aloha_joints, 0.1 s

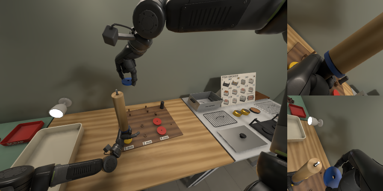R joints 149 29 -118 103 116 -56 32, 430 -51 470, 4 -6 -100, 83 55 1, 31, tips 14 15 124, 15 77 125, 6 45 63, -10 43 56, -22 42 51. L joints 54 28 -106 98 114 53 37, 448 -63 131, 27 -96 7, -96 -27 -2, 12, tips 7 -4 123, 20 -28 77, 5 -33 71, -9 -31 67, -19 -30 65. Torso joints 360. Base. Head -15 36. Camera 80 -23 647, 78 -21 -59, -26 -97 0
[0.947, 0.493, -1.856, 1.707, 1.993, 0.926, 0.637, 0.12, 0.007, -0.004, 0.123, 0.020, -0.028, 0.077, 0.005, -0.033, 0.071, -0.009, -0.031, 0.067, -0.019, -0.030, 0.065, 2.595, 0.499, -2.065, 1.795, 2.029, -0.969, 0.567, 0.32, 0.014, 0.015, 0.124, 0.015, 0.077, 0.125, 0.006, 0.045, 0.063, -0.010, 0.043, 0.056, -0.022, 0.042, 0.051, 0.360, 0.000, 0.000, 0.000, -0.260, 0.628]

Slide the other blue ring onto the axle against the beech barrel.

[0.952, 0.496, -1.856, 1.716, 2.007, 0.921, 0.621, 0.13, 0.006, -0.004, 0.123, 0.020, -0.028, 0.078, 0.005, -0.034, 0.068, -0.010, -0.031, 0.065, -0.017, -0.030, 0.063, 2.597, 0.496, -2.064, 1.801, 2.026, -0.966, 0.574, 0.17, 0.015, 0.034, 0.121, 0.017, 0.059, 0.123, 0.006, 0.045, 0.063, -0.010, 0.043, 0.056, -0.021, 0.041, 0.052, 0.360, 0.000, 0.000, 0.000, -0.260, 0.628]
